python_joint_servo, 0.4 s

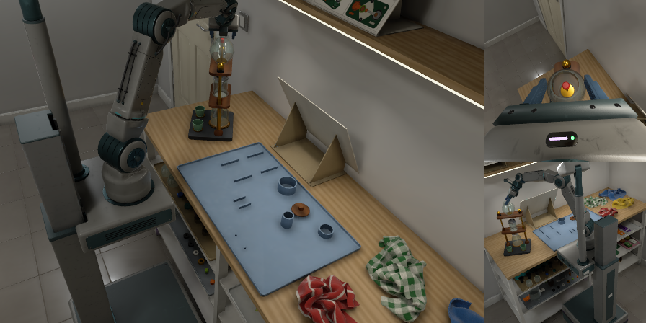R joints -23 21 5 79 29 48 131, 594 365 444, 30 59 -74, 89 -46 0, 75. Torso joints 602. Base. Camera -140 -964 1024, 43 65 -63, 86 -51 7
arm.servo_j([-0.402, 0.362, 0.083, 1.385, 0.511, 0.839, 2.286])
arm.gripper.move(0.075)
torso.move(0.602)
base.move(0.000, 0.000, 0.000)

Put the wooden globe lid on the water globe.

arm.servo_j([-0.351, 0.273, 0.074, 1.417, 0.531, 0.919, 2.258])
